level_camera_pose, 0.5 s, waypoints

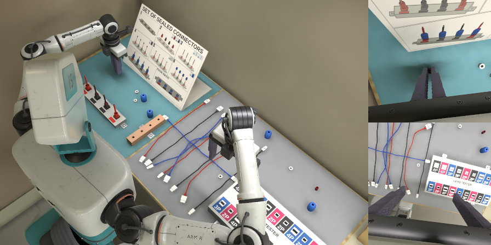R 140 1043 580, 0 100 0, 74 0 -67, 128. L -292 1255 1193, 0 100 0, 67 0 -74, 9. Base. Camera 1278, 0 81 59, 100 0 0
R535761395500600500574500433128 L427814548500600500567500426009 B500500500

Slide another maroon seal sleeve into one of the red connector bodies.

L422805544500600500567500426000 B499500500
